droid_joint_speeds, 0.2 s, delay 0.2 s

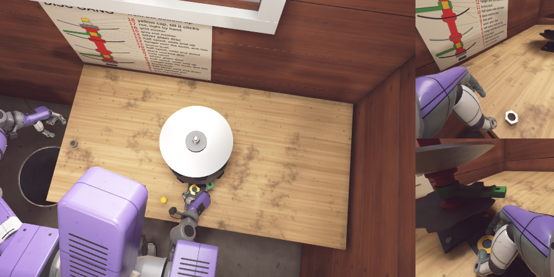R joints -2 13 -24 117 -47 -47 117, 365 -125 3, 55 39 -74, 58 -81 0, 20, tips 17 22 107, 17 70 108, 6 44 68, -10 40 60. L joints 84 63 -80 45 144 -63 -63, 496 437 85, -19 -38 -90, -89 46 0, 30, tips 15 -15 125, 15 -78 125, 6 -43 75, -10 -41 66. Torso joints 392. Base. Camera 219 -202 1349, 25 4 -97, 17 -99 0

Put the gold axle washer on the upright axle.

[0.00, 0.00, 0.00, 0.00, 0.00, 0.00, 0.00, 0.94, 0.000, 0.000, 0.000, 0.000, 0.000, 0.000, 0.000, 0.000, 0.000, 0.000, 0.000, 0.000, -0.03, -0.02, 0.06, -0.02, -0.05, 0.00, -0.01, 0.69, 0.000, 0.000, 0.000, 0.000, 0.000, 0.000, 0.000, 0.000, 0.000, 0.000, 0.000, 0.000, 0.000, 0.000, 0.000, 0.00]
